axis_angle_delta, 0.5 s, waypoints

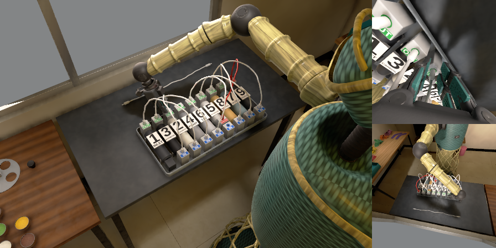R 777 -191 110, -34 -13 -93, 36 -93 0, 27. Base. Camera 138 497 1295, 34 -47 -82, -80 -61 2

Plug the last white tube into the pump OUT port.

position: 4.4 1.5 5.2; rotation: 0.39 -0.92 0.05 5.2; gripper: 3.0
base: 0.0 0.0 0.0
